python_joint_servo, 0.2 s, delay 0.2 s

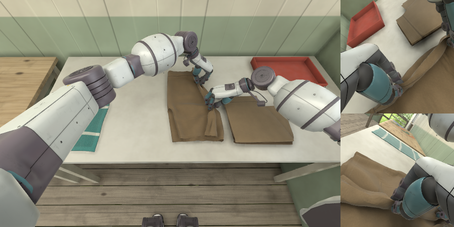R joints 43 55 -47 99 105 -56 -67, 577 -206 64, 3 24 -97, 11 96 25, 0, tips 19 46 154, 30 63 155, 8 64 155. L joints 75 8 -73 59 82 -62 -45, 750 -162 59, 0 10 -100, -4 99 10, 0, tips 21 -53 151, 30 -69 156, 5 -63 152. Torso joints 543. Base. Head 0 58. Camera 130 0 707, 53 0 -85, 0 -100 0
right.servo_j([0.747, 0.955, -0.820, 1.726, 1.827, -0.984, -1.176])
right.gripper.move(0.000)
right.move_thumb(0.019, 0.046, 0.154)
right.move_index(0.030, 0.063, 0.155)
right.move_middle(0.008, 0.064, 0.155)
left.servo_j([1.304, 0.134, -1.281, 1.034, 1.429, -1.086, -0.788])
left.gripper.move(0.000)
left.move_thumb(0.021, -0.053, 0.151)
left.move_index(0.030, -0.069, 0.156)
left.move_middle(0.005, -0.063, 0.152)
torso.move(0.543)
base.move(0.000, 0.000, 0.000)
head.move(-0.001, 1.011)

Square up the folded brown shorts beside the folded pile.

right.servo_j([0.707, 0.950, -0.805, 1.666, 1.912, -0.979, -1.293])
right.move_thumb(0.026, 0.084, 0.136)
right.move_index(0.028, 0.038, 0.143)
right.move_middle(0.007, 0.051, 0.148)
left.servo_j([1.303, 0.093, -1.305, 0.978, 1.402, -1.084, -0.790])
left.move_thumb(0.026, -0.081, 0.138)
left.move_index(0.029, -0.043, 0.143)
left.move_middle(0.006, -0.057, 0.149)
head.move(-0.001, 1.009)
